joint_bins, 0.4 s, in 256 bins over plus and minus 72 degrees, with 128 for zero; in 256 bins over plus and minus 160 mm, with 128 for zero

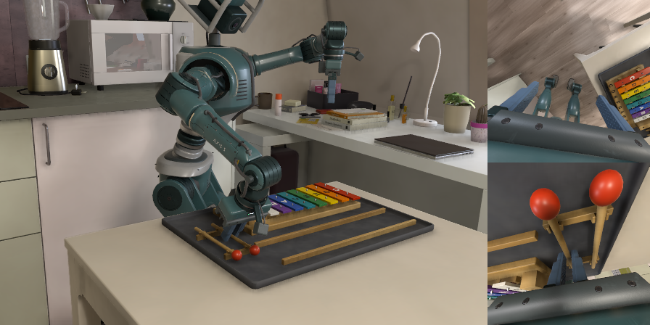R joints 34 95 -67 66 116 -95 13, 192 -616 870, -38 40 -83, -73 -68 0, 12. L joints 105 14 -80 90 -75 103 -101, 417 2 1113, 0 0 -100, 0 -100 0, 110. Torso joints 390. Base. Camera 369 -1697 1334, -13 96 -26, 99 14 2

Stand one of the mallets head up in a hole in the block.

128 129 129 129 128 128 129 0 128 128 128 128 128 128 128 255 128 128 128 128
